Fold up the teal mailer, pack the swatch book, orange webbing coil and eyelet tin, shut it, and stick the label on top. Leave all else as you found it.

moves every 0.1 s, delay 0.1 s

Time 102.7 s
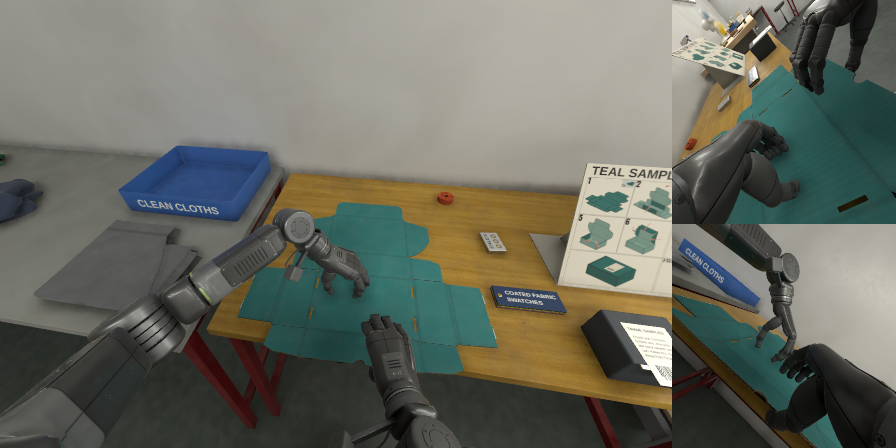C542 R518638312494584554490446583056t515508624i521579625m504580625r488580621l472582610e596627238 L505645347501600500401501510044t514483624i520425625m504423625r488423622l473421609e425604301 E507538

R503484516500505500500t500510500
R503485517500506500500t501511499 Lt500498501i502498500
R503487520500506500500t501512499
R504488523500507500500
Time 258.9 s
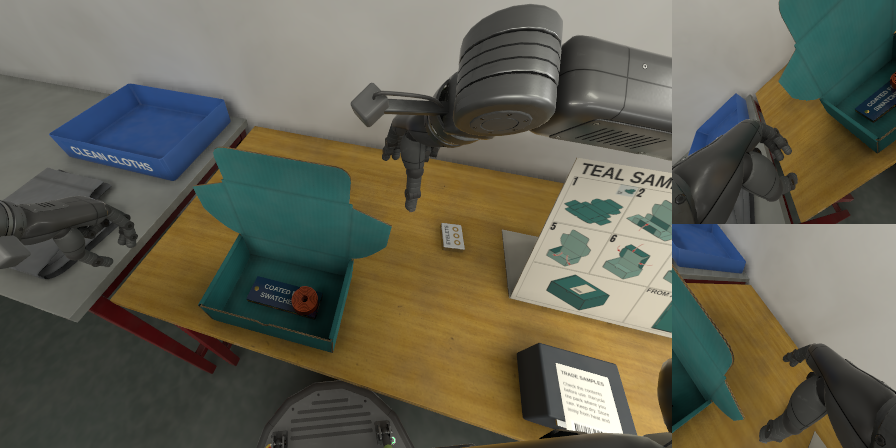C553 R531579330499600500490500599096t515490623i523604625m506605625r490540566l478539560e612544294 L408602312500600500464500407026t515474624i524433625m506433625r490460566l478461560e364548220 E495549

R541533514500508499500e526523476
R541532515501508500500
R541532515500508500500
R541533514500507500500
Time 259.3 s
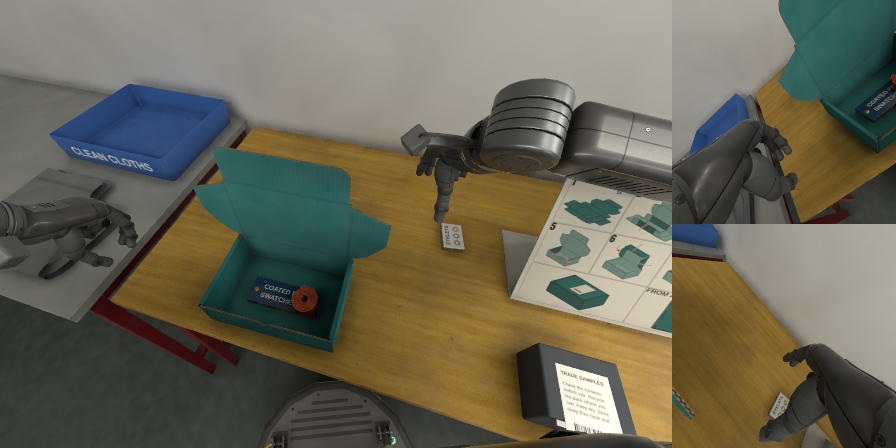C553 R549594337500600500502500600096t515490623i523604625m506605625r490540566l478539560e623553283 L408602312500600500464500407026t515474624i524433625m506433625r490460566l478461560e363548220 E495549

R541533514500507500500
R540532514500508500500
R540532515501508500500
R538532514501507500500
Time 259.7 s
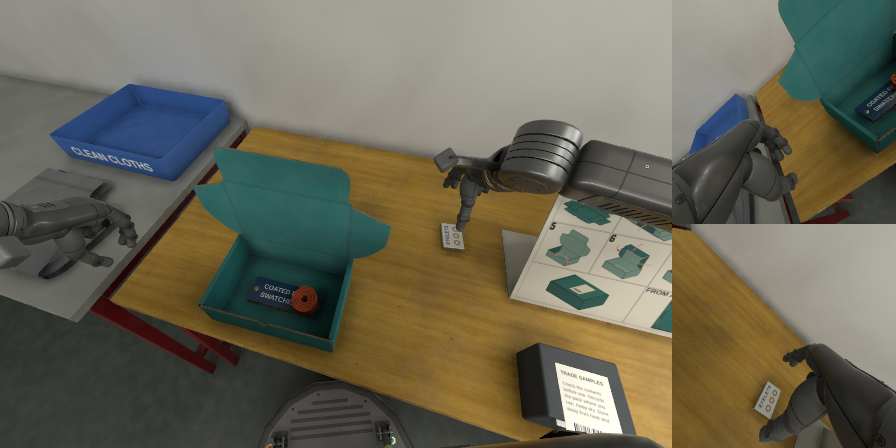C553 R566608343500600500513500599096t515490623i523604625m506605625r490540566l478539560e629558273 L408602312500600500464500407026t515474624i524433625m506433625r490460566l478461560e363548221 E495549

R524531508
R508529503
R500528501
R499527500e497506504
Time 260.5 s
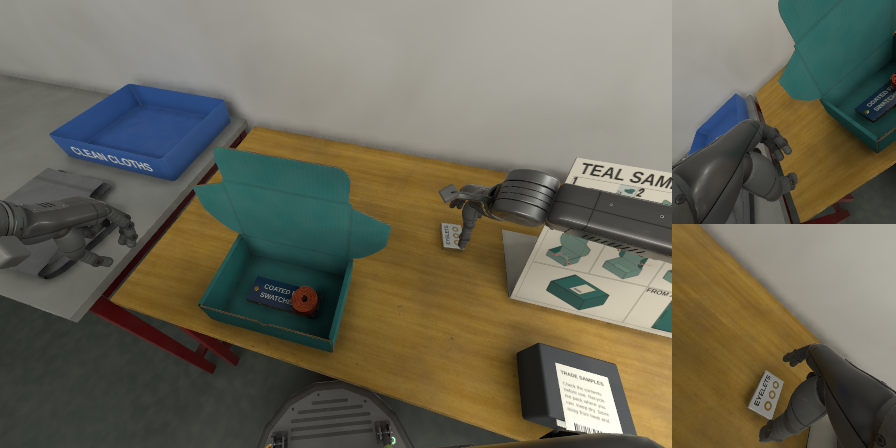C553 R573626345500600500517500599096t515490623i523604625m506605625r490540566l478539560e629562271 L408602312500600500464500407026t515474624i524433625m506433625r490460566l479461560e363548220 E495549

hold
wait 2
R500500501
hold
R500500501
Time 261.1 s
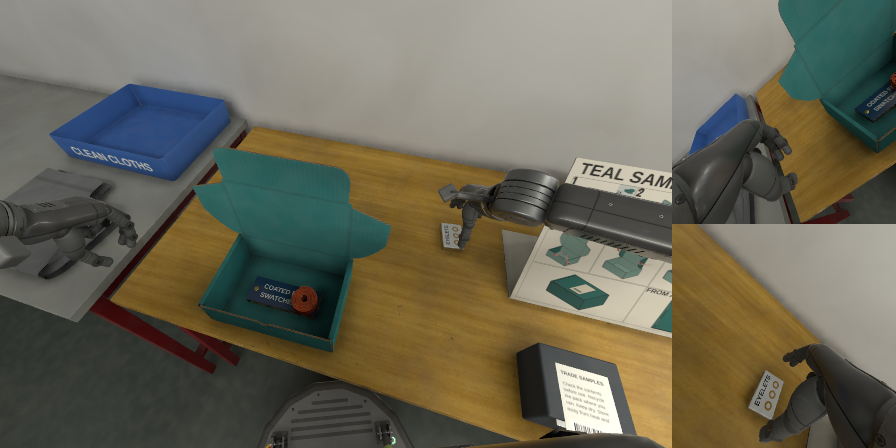C553 R572626345500600500517500599096t515490623i523604625m506605625r490540566l478539560e629562272 L408602312500600500464500407026t515474624i524433625m506433625r490460566l478461560e363548220 E495549

hold
R500500500
hold
R500506500500499500500t500498500i500502499m500502500
R501518502
R502526503500499500500
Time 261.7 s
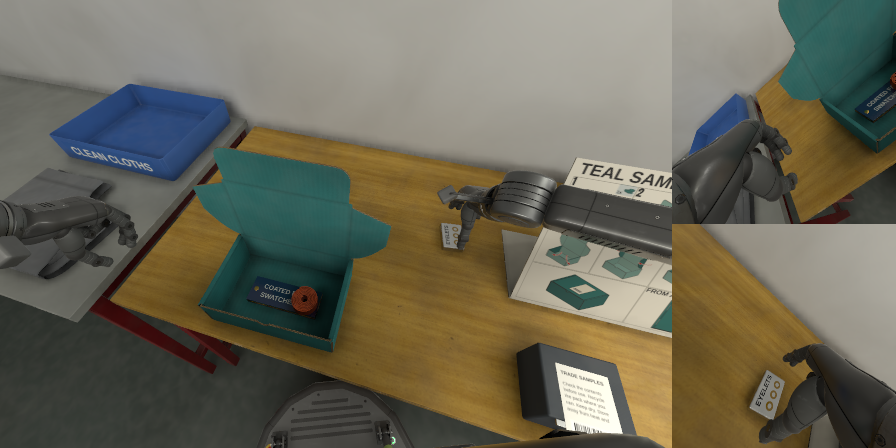C553 R572630346500600500516500599096t515488623i523603625m506606626r490540566l478539560e629563272 L408602312500600500464500407026t515474624i524433625m506433625r490460566l478461560e363548221 E495549

R502525502
R501520501
R500518500
R500513500
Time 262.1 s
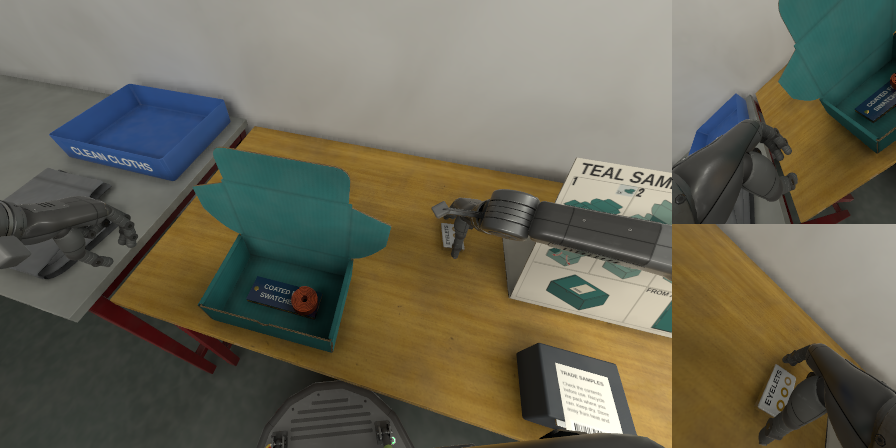C553 R573640346500600500516500599096t515488623i523602625m506606626r490540566l478539560e627567273 L408602312500600500464500407026t515474624i524433625m506433625r490460566l478461560e363548220 E495549

R500506500
hold
hold
Rt500504501i501497500m501495500
Ri501497500
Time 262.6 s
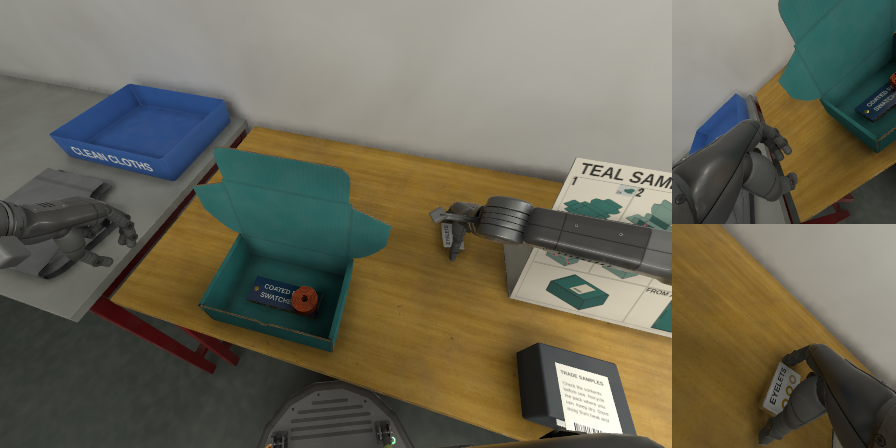C553 R573641346500600501516499599096t515489623i523600626m506606625r490540566l478539560e627567274 L408602312500600500464500407026t515474624i524433625m506433625r490460566l478461560e363548221 E495549

Rt500504501i500499499m500495500
Rt500506500m500495500
Rt500506500i500503498m500495500
Rt500505500i500504498m500494500
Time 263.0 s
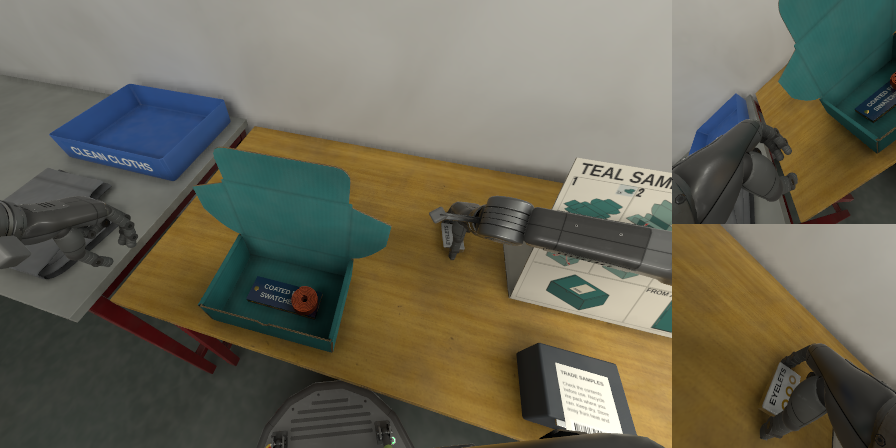C553 R573641346500600501516499599086t515497624i523596627m506600625r490540566l478539560e627567274 L408602312500600500464500407026t515474624i524433625m506433625r490460566l478461560e363548221 E495549

Rt500505500i500508498m500494500
Rt500506500m500494500
Rm500494500
Rt500505500m500494500
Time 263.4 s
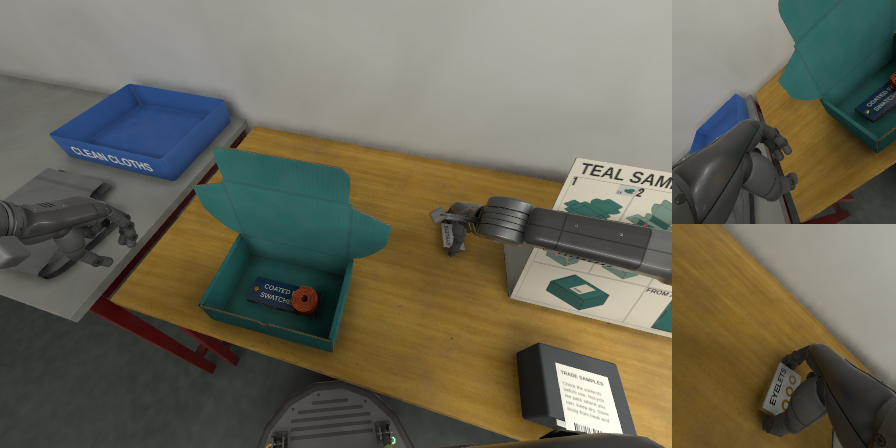C553 R573641346500600501516499599082t515502624i523602625m506595625r490540566l478539560e627567274 L408602312500600500464500407026t515474624i524433625m506433625r490460566l479461560e363548221 E495549

Rt500506500m500494501
Rm500495501
Ri500499500m500498500
Rt500512500i500495502m500494500r500501498l501500498
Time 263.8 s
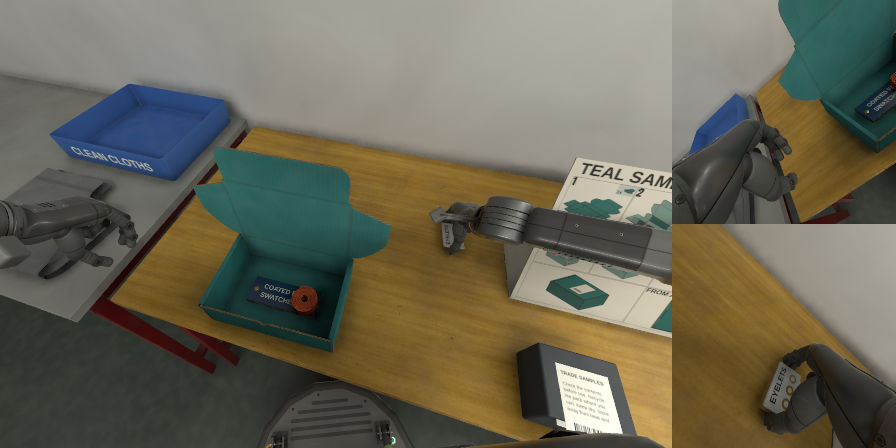C553 R573641346500600501516499599077t516505624i523602625m506592625r490540566l478539560e627567274 L408602312500600500464500407026t515474624i524433625m506433625r490460566l478461560e363548221 E495549

Rt500520499i500491502m500489499r500500497
Rt500522499i500492502m500488500r500500497l501500497
Rt500522498i500493501m500485499r500500497
Ri500495501m500484499r500500497l501500497
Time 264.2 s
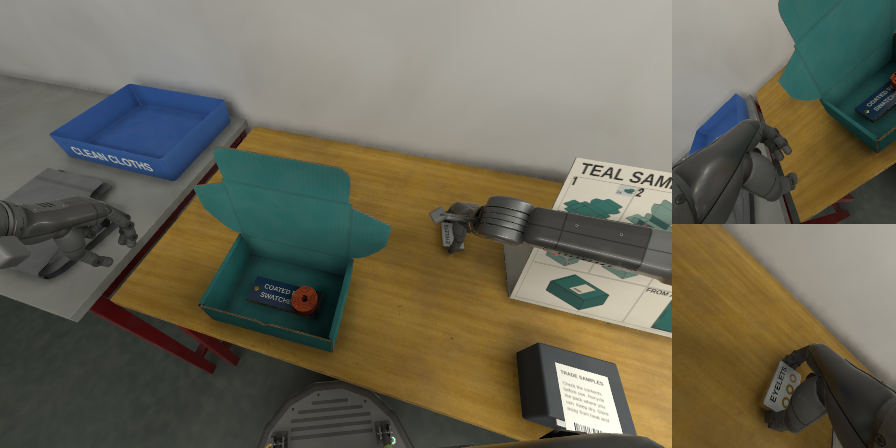C553 R573641346500600500516500599071t516508625i523596627m506593625r490540562l479539557e627567274 L408602312500600500464500407026t515474624i524433625m506433625r490460566l479461560e363548221 E495549

Rr500500497
Rr500500497l500500498
Rr500501497l500500498
R501497500
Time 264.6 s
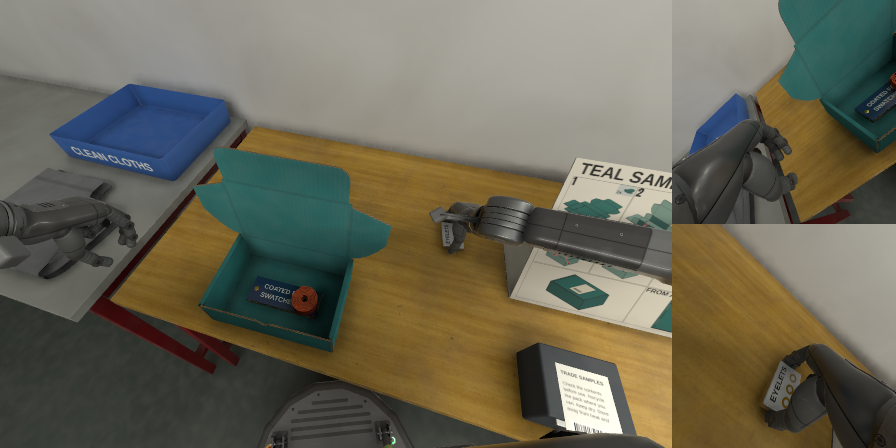C553 R573641346500600500516500599071t516508625i523595627m506593625r490540559l479539554e627567274 L408602312500600500464500407026t515474624i524433625m506433625r490460566l478461560e363548221 E495549

R501491500r500501498l500501498
R500481501
R499472501
R500465501r499501499l500501499e504486497
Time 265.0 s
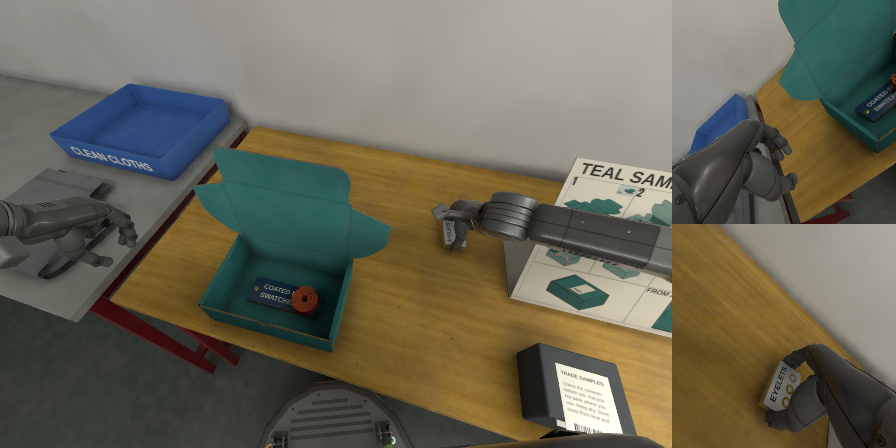C553 R573635346500600500516500599071t516508625i523595627m506593625r491541557l479540552e628565272 L408602312500600500464500407026t515474624i524433625m506433625r490460566l478461560e363548220 E495549

R500463500e504484497
R492462497500498500500
R477460492500495500500
R467459489500493500500
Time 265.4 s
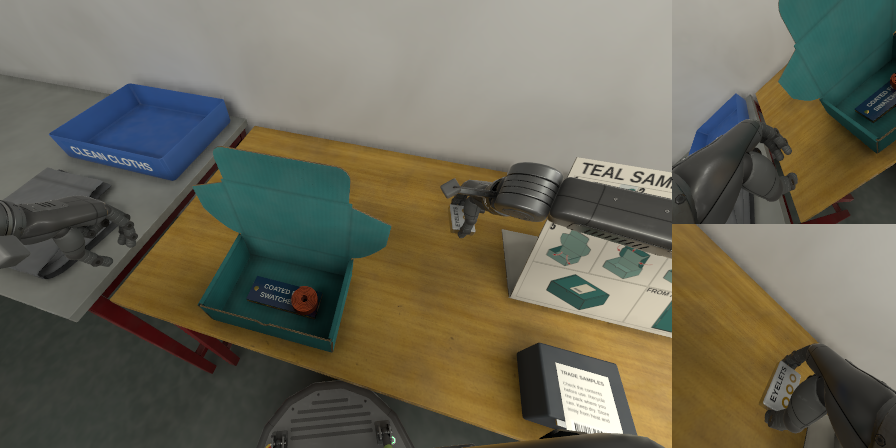C553 R568617345500600501512499599071t516508625i523595627m506593625r490542556l478541551e629559273 L408602312500600500464500407026t515474624i524433625m506433625r490460566l478461560e363548220 E495549

R464460488500492500500
R464461488499493500500
R464461488499493500500
R464461487500492500500
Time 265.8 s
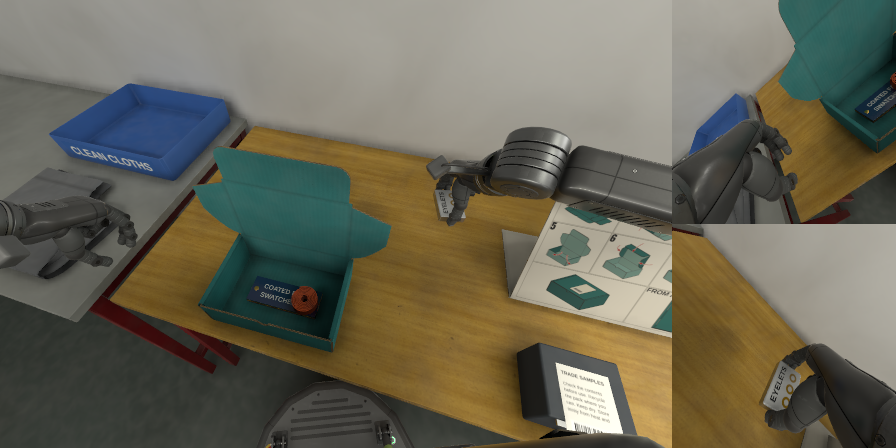C553 R553600339500600500501500600071t516508625i523595627m506593625r490542556l478541551e624556280 L408602312500600500464500407026t515474624i524433625m506433625r490460566l478461560e363548220 E495549

R464461487500492500500e483483523
R464460488500492500500e481481524
R464459488500493500500e477479525
R464461487499493500500e476478524
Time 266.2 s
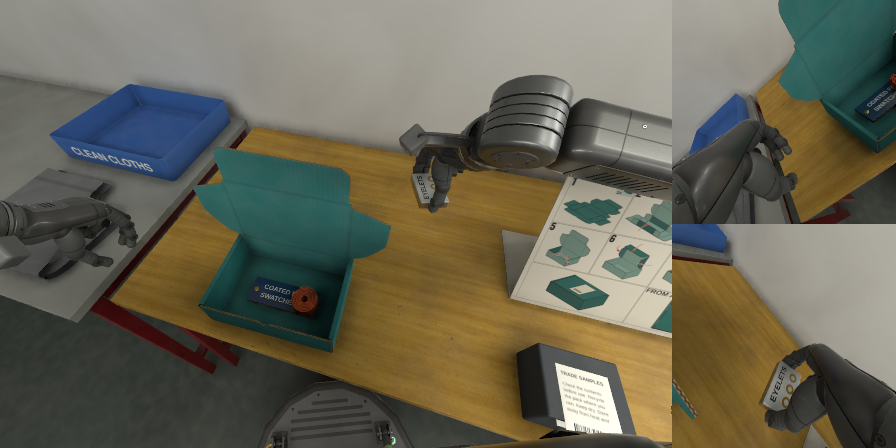C553 R539586335500600501491499600071t516508625i523595627m506593625r490542556l478541551e616548291 L408602312500600500464500407026t515474624i524433625m506433625r490460566l478461560e363548221 E495549

R464460487499492500500
R465460488500492500500
R465460488500493501500
R465460487500493501500
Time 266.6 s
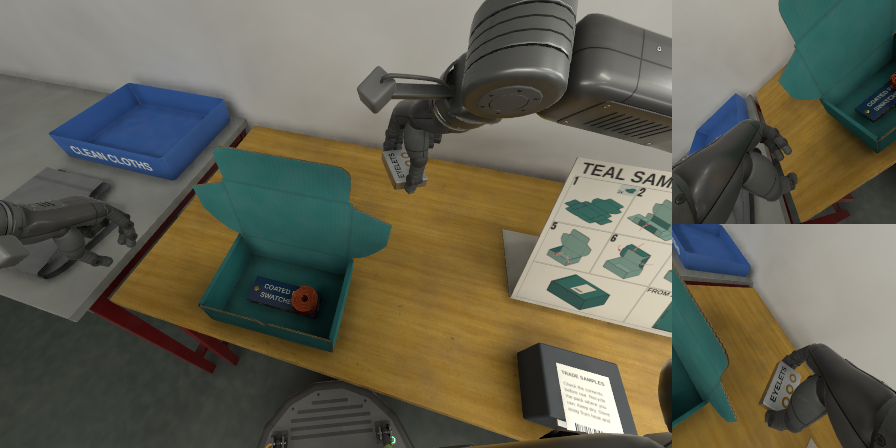C553 R523568329500600500480500598071t516508625i523595627m506593625r490542556l478541551e604537300 L408602312500600500464500407026t515474624i524433625m506433625r490460566l478461560e364548220 E495549

R465460487500492500500
R465460488500492500500
R465460488500493500500e466470507
R463463486500492501500
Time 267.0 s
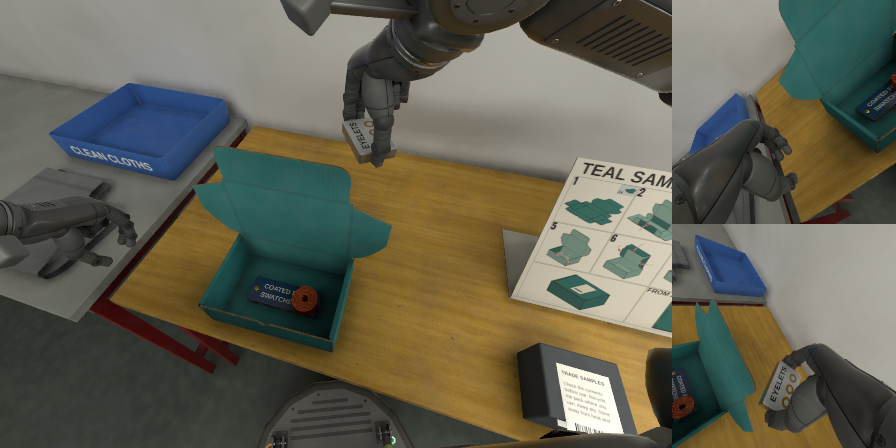C553 R506549323500600500468500595071t516508625i523595627m506593625r490542556l478541551e589526305 L408602312500600500464500407026t515474624i524433625m506433625r490460566l478461560e364548220 E495549

R461470485500491501500
R462489486500490500500
R465516488500489500500
R472538490500490501500
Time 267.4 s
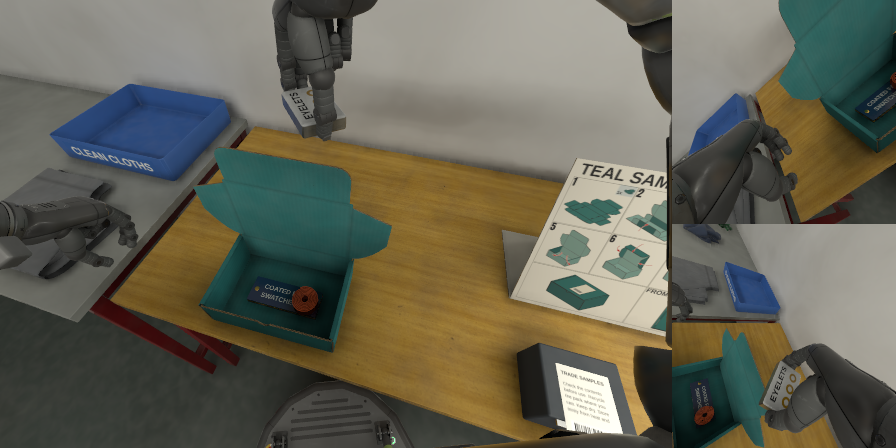C553 R491543318501600500456500590071t516508625i523595627m506593625r490542556l478541551e575522309 L408602312500600500464500407026t515474624i524433625m506433625r490460566l478461560e364548221 E495549

R478547492500492501500
R481549493500492501500
R482550493500492501500e489524509
R482550493500493500500
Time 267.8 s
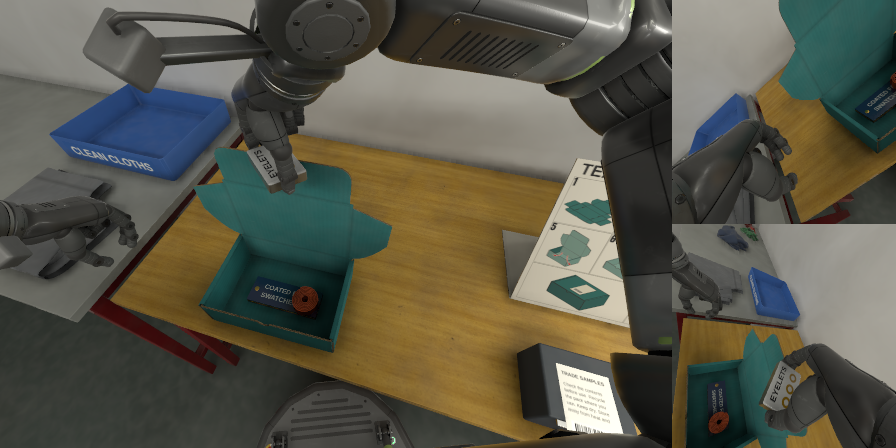C553 R480564315500600500444500583071t516508625i523595627m506593625r490542556l478541551e570532313 L409602312500600500464500407026t515474624i524433625m506433625r490460566l478461560e364548220 E495549

R482549493500493500500
R481549492500492501500
R482550493500492501500
R482549493500493500500
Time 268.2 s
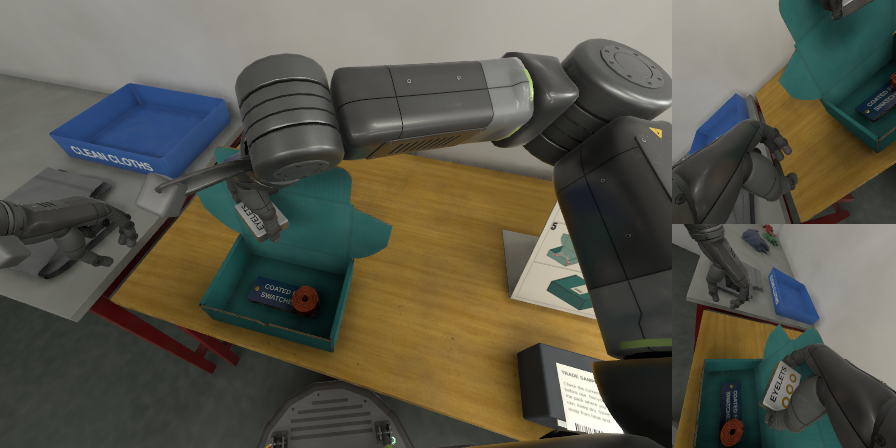C553 R471589311500600500434500575071t516508625i523595627m506593625r490542556l478541551e564545316 L409602312500600500464500407026t515474624i524433625m506433625r490460566l478461560e364548220 E495549

R482549493500493500500e482527502
R486547494501494501500e487526501
R494542497e494526500
R500539499e498525499
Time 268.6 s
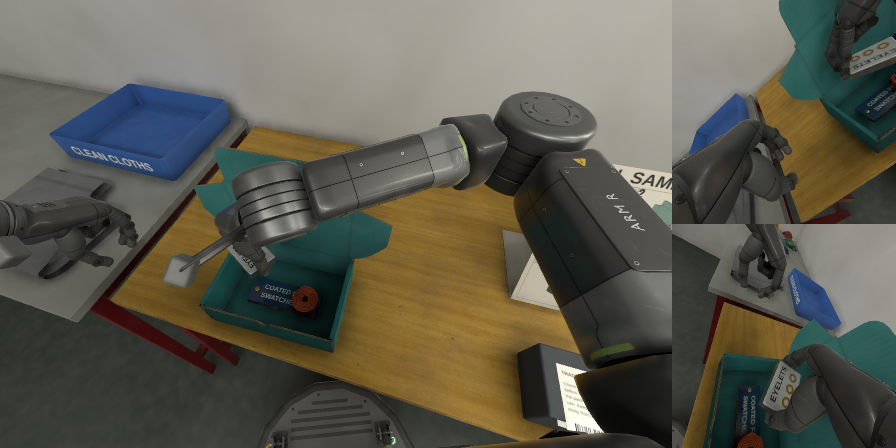C553 R465609309500600500428500570071t516508625i523595627m506593625r490542556l478541551e559557317 L409602312500600500464500407026t515474624i524433625m506433625r490460566l478461560e364548220 E495549

R501538500e498523498
R501539500500500500500
R501539499
R501532500
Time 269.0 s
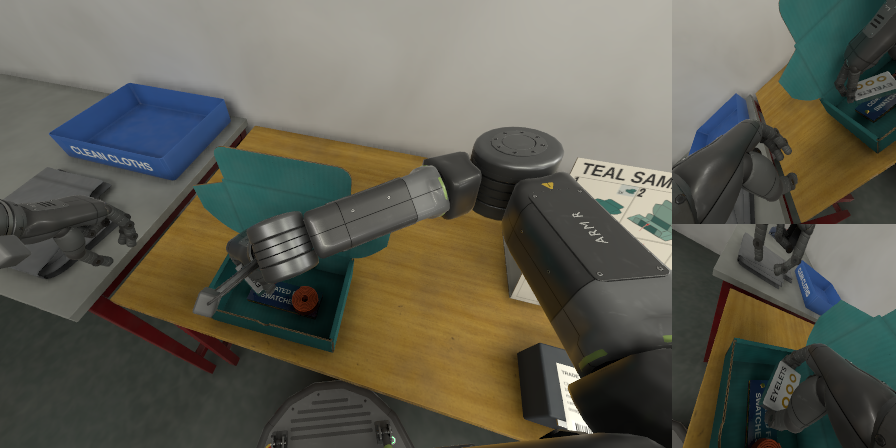C553 R465626309500600500429500570071t516508625i523595627m506593625r490542556l478541551e558567315 L409602312500600500464500407026t515474624i524433625m506433625r490460566l479461560e364548220 E495549

R501522500
R501515500
R501513499
R502510499
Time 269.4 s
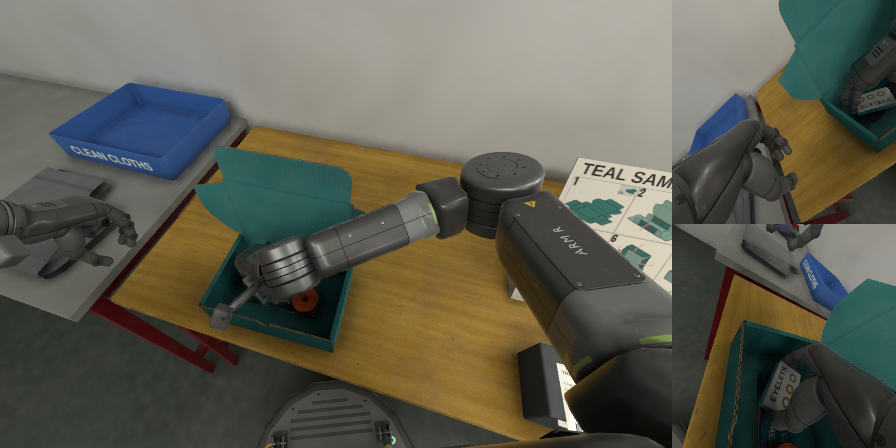C553 R465634309500600500429500570071t516508625i523595627m506593625r490542556l478541551e558573314 L409602312500600500464500407026t515474624i524433625m506433625r490460566l478461560e364548220 E495549

hold
R501500500
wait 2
Rt499511499i500498500m500492499r500501500
Rt501500500i500499500m500499500r500500499
Rt500499500i500501500m500501500r500499500
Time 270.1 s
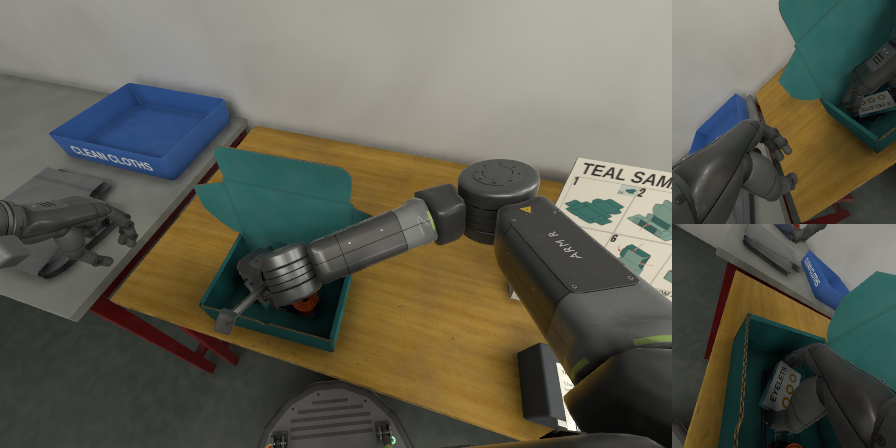C553 R465636309500600500429500570072t516507624i523595627m507593625r490542556l478541551e558574314 L409602312500600500464500407026t515474624i524433625m506433625r490460566l479461560e364548220 E495549

Rt500499500i500502500m500502500r500499500
Rt500499500i500502499m500502500
Rt500498500m500503500r500501500
Rt500489500i500504499m500505500r500499502l500500502
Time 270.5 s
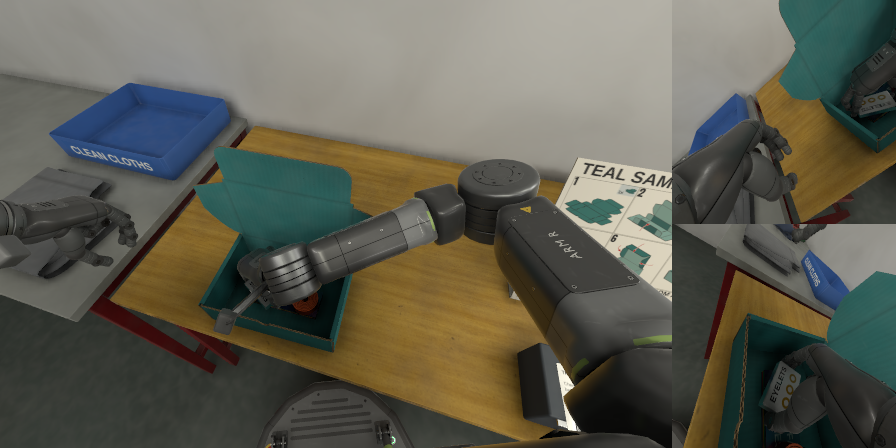C553 R465636309500600500429500570077t516504624i523596627m507596625r490541556l478541551e558574314 L409602312500600500464500407026t515474624i524433625m506433625r490460566l478461560e364548220 E495549

Rt500487499i500509497m500503500r500499506l500499503
Rt499491500i501511497r500499504l501497504
Rt499498500i500506498r500500503l501499505
Rr500500502
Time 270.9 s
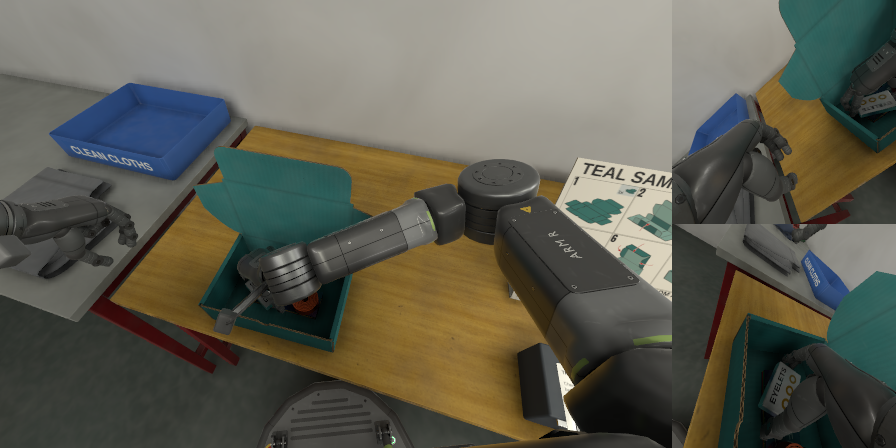C553 R465636309500600500429500570094t515492624i524604625m507599625r490540561l479539556e558574314 L409602312500600500464500407026t515474624i524433625m506433625r490460566l478461560e364548220 E495549

Rt500502500r500500502l500500503
R501495500i500501500r500500502l500500502e498494501
R501487500i501500500r500500502
R501477500i500498500r500500502
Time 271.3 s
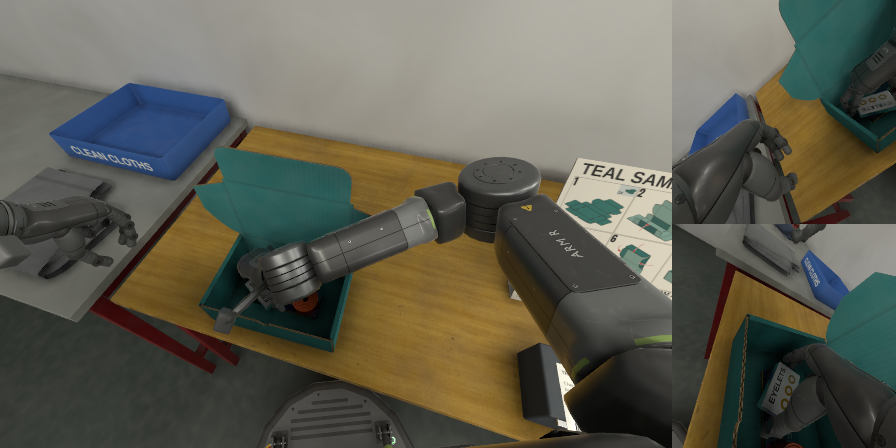C553 R465634309500600500429500570092t515494624i523604625m507599625r490540564l478539559e558572314 L409602312500600500464500407026t515474624i524433625m506433625r490460566l478461560e364548220 E495549

R501467500i500497501r500500502
R501459500i500497500e499474505
R501456500i500497500e498472504
R500454499e499471503
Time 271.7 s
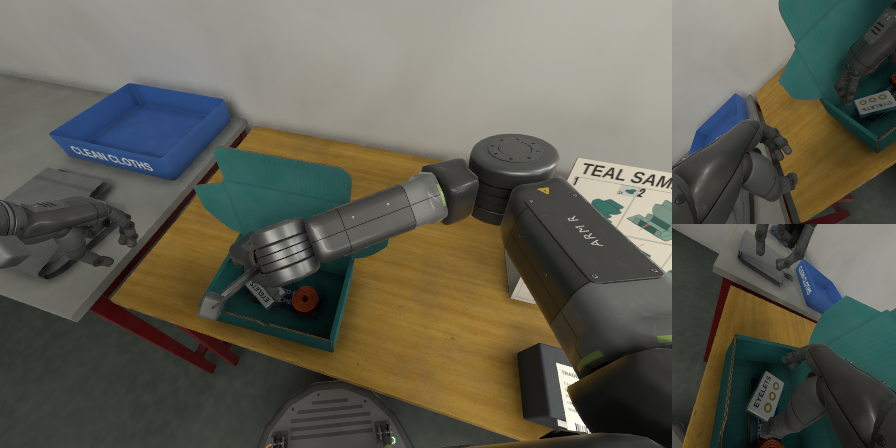C553 R465618309500600500429500570090t515494624i523599626m507599625r490540566l479539559e559562316 L409602312500600500464500407026t515474624i524433625m506433625r490460566l478461560e364548220 E495549

R501454499e499472502
R501465499e499478501
R501483500
hold
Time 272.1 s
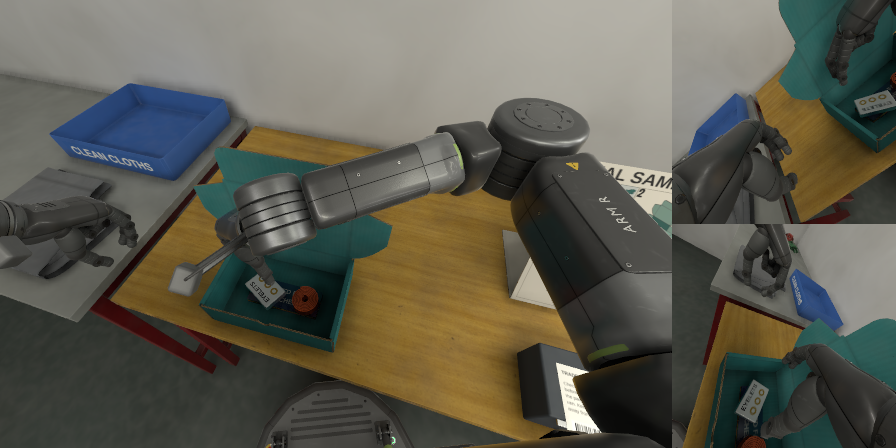C553 R465604309500600500428500570090t515494624i523599625m507599625r490540566l479539559e559554317 L409602312500600500464500407026t515474624i524433625m506433625r490460566l478461560e364548221 E495549

hold
hold
B498502497
B493509489
B485519477
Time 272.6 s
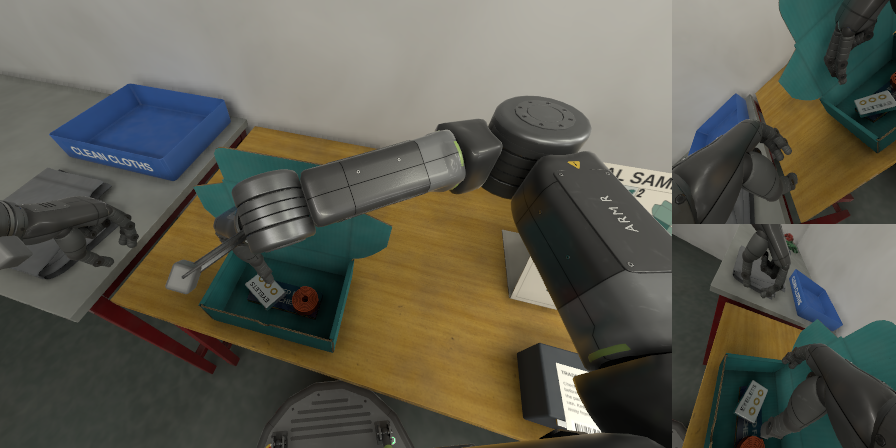C553 R464604309500600500429500570090t515494624i523599625m507599625r490540566l479539559e558554315 L408602312500600500464500407026t515474624i524433625m506433625r490460566l478461560e363548220 E495549

B477529466
B471537456
B467544449
B464548444
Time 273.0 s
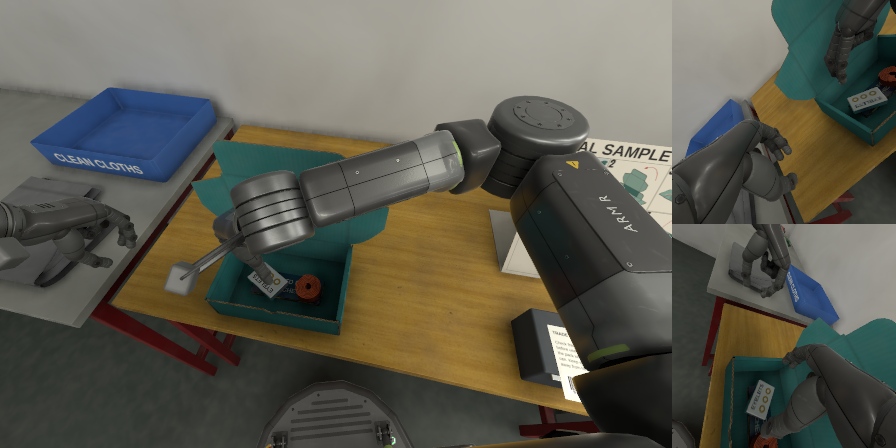C553 R464604309500600500428500570090t515494624i523599625m507599625r490540566l479539559e557554317 L408602312500600500465500407026t515474624i524433625m506433625r490460566l478461560e363548220 E495549

B463550440
B463550440
B464548443
B467545448
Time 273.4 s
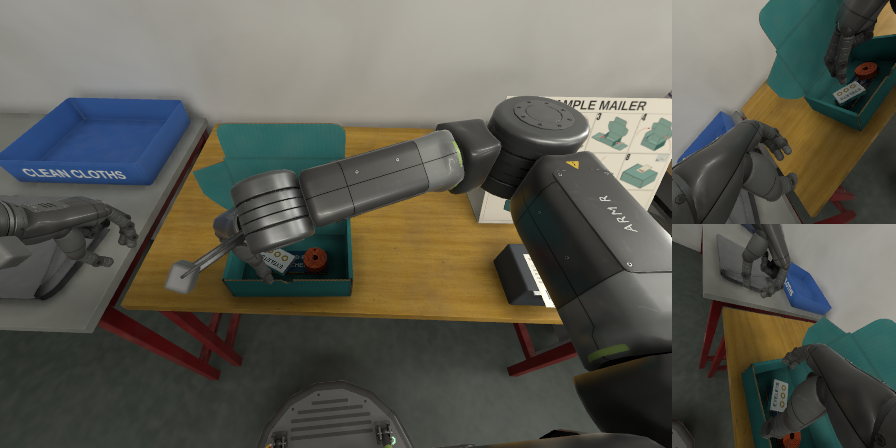C553 R465604309500600500429500570090t515494624i523599625m507599625r490540566l479539559e558554314 L408602312500600500465500407026t515474624i524433625m506433625r490460566l478461560e362548222 E495549

B472538455
B477530464
B483520475
B491511486
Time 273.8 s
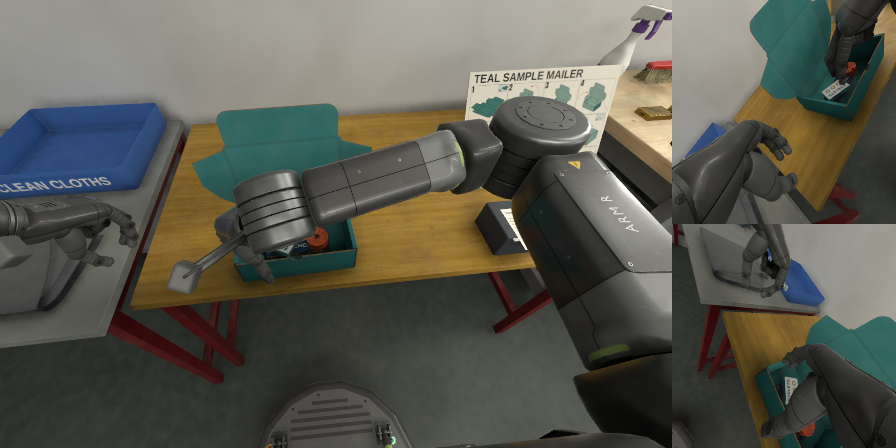C553 R465604310500600501429500570090t515494624i523599625m507599625r490540566l479539559e560554317 L409602312500600500465500407026t515474624i524433625m506433625r490460566l478461560e364549222 E495549

hold
hold
hold
hold
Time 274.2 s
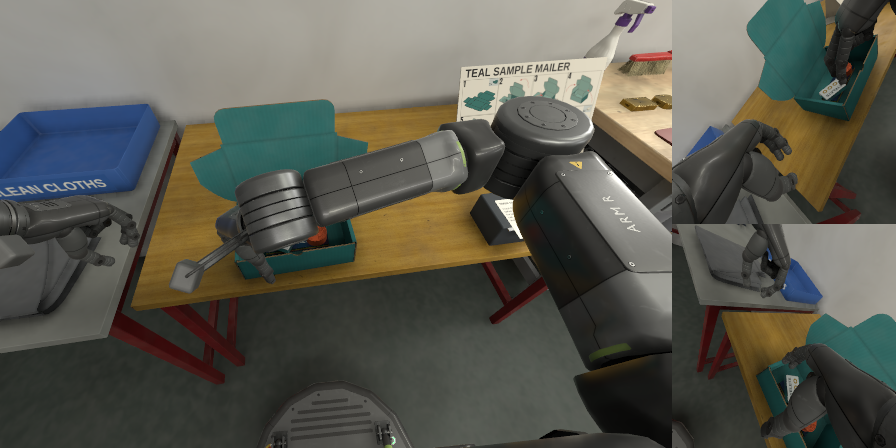C553 R465604309500600500429500570090t515494624i523599625m507599625r490540566l479539559e559554316 L409602312500600500464500407026t515474624i524433625m506433625r490460566l478461560e364548220 E495549

hold
hold
hold
hold
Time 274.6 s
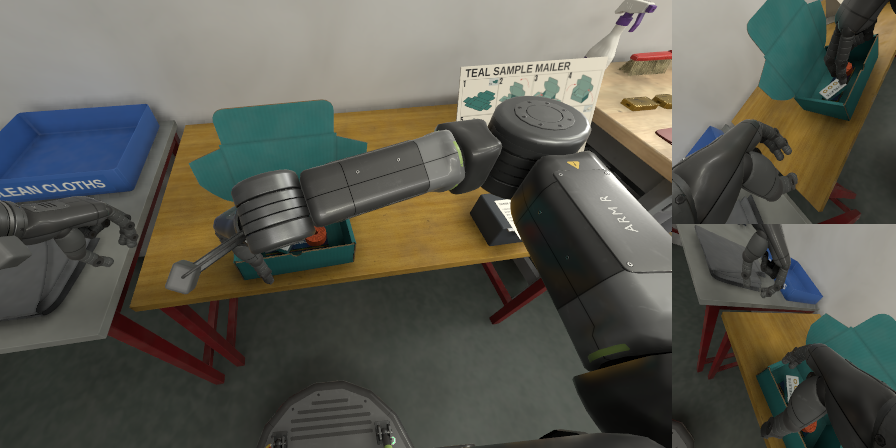C553 R465604309500600500429500570090t515494624i523599625m507599625r490540566l479539559e559554317 L409602312500600500465500407026t515474624i524433625m506433625r490460566l478461560e364548221 E495549

hold
hold
R503484514501505502500t500503500i500497500m500497500 L510502504502507500500t500503500i500497500m500496500
R505469528502509503500t500509500i500491500m500492500 L520505509504514500500t500507500i500493500m500492500
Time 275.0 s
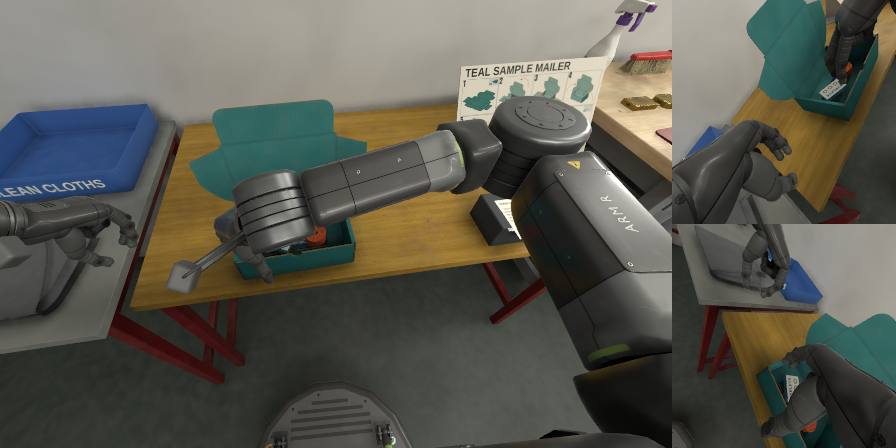C553 R465604310500600500429500570089t515494624i523599625m507599625r490540566l479539559e559553317 L409602312500600500463500407026t515474624i524432625m506433625r490460566l478461560e364549222 E495549

R507462534502511504500t500512500i500488500m500488500 L525507512505517500500
R507462534502511504500t500511500i500488500m500488500 L524507512505517500500
R507463533502511504500t500511500i500488500m500488500e506481498 L523507511505517500500
R506463533502511504500t500511500i500488500m500488500e505481498 L524507511505517500500
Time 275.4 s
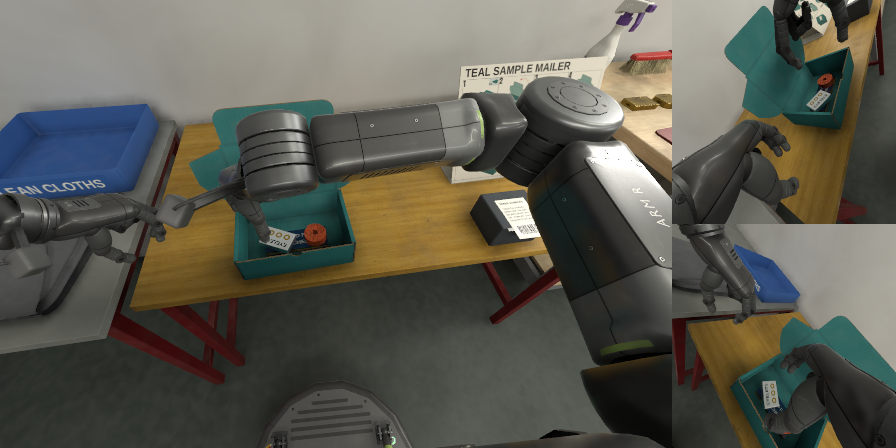C553 R467588324494600504442494581062t515507624i523585625m507585625r490540566l479539559e563545316 L419606317501600507442506419040t515480624i524426625m506425625r490460566l478461560e364559229 E495549

R506463533502511505500t500510500i500495500m500495500e504484498 L524507511505517500500
R506464532502511504500t500503500i500496500m500495500e501486498 L523506511505517500500
R507463533502511504500t500503500e500483497 L523506511505517500500
R507463532502511504500t500501500m500498500e498483497 L523507511505517500500
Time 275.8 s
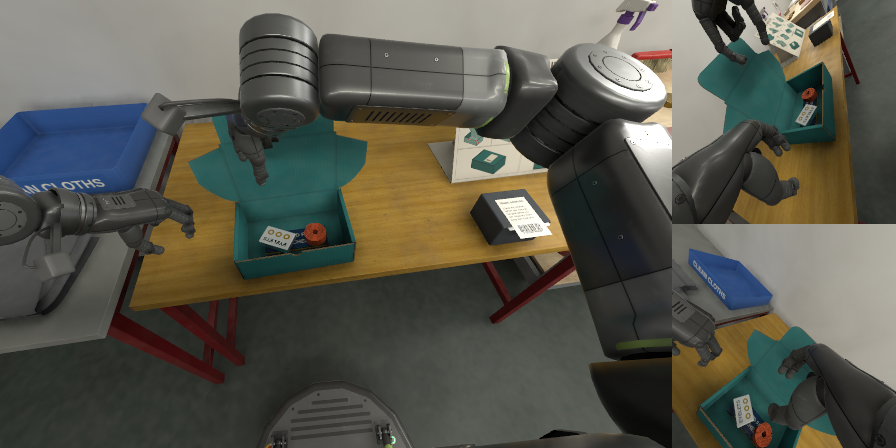C553 R469572339489599508456488589044t515517625i523576625m507576625r490540566l479539559e564538315 L429609323504599514423512438040t515481624i524426625m506425625r490460566l478461560e366569239 E495549

R508465533503511504500t501509499i500495499m500496499r500500499l500500499 L524507510505517500500
R509468534503511504500t500502500i500499500m500499500r500500501l501500500 L523506510505517500500
R514479537503512505500i500501500r500500501l500500501 L523506511505517500500
R517493536502511504500t500497500 L523507511505517501500
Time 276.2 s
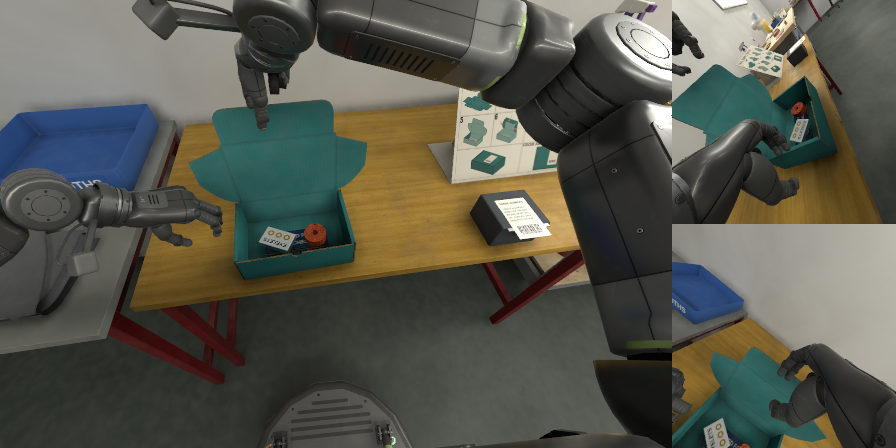C553 R473558357484598514475482595037t515521624i523573625m507573625r490540566l479539559e564534314 L440613328509598520408516464040t515481624i524426625m506425625r490460566l478461560e371579249 E495549

R513499523501507503500t500498500m500501500 L524506511505517501500
L522505510505516500500
L513503505503510500500
R501499497501500500500 L505500501
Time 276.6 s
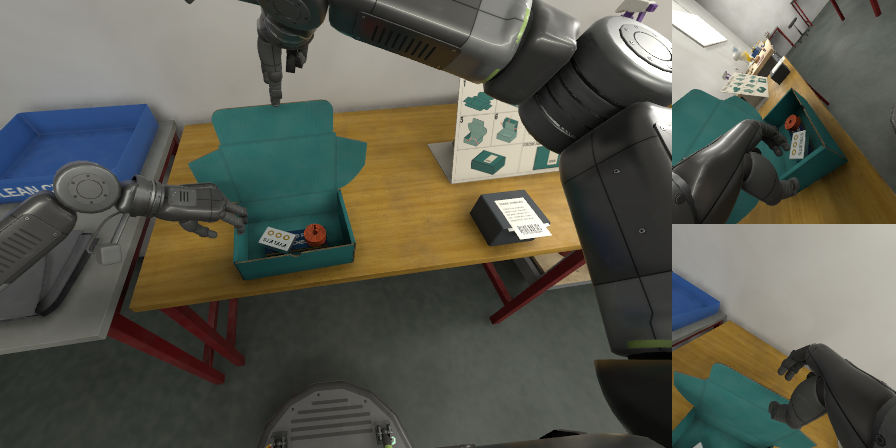C553 R476558363482597516482481597040t515519624i523575625m507574625r490540566l478539560e565535314 L448616332513596523403517485040t515481624i524426625m506425625r490460566l478461560e376585257 E495549

L501499499
hold
hold
hold
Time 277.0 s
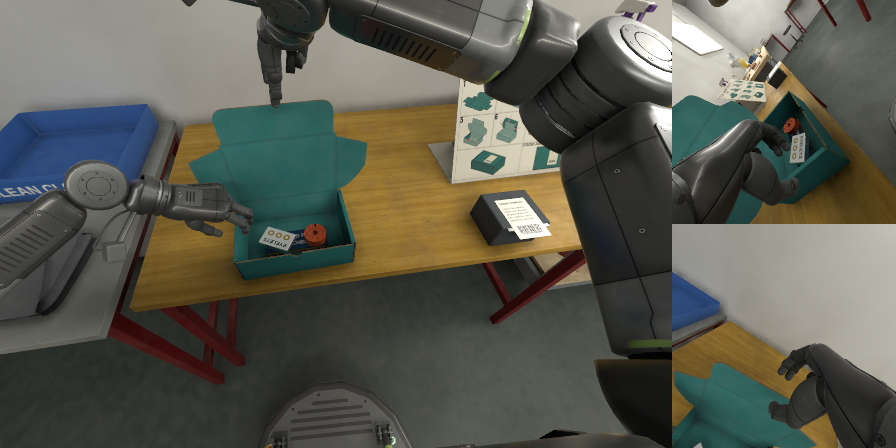C553 R476558363482597516482481596040t515519624i523575625m507574625r490540566l478539560e565535314 L448616333513596524402517486040t515481624i524426625m506425625r490460566l478461560e377585257 E495549

hold
R502498498 L502498499
hold
hold
hold
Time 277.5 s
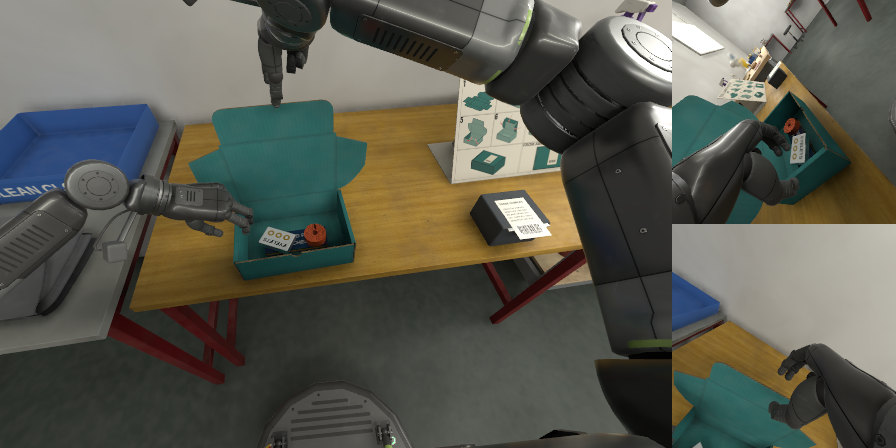C553 R476558363482597516482481596040t515519624i523575625m507574625r490540566l478539560e565535314 L449616333513596524403517485040t515481624i524426625m506425625r490460566l478461560e377585257 E495549

R499509501t500505500i500495500m500495500 L501509499t500495500i500504500m500504500
R497518503499500499500 L500519499
R497523504498500499500t500505500i500495500m500495500e496508502 L500523499i500504500m500504500
R497522504498500500500t500501500i500499500m500499500 L500522499t500496499i500501500m500501500
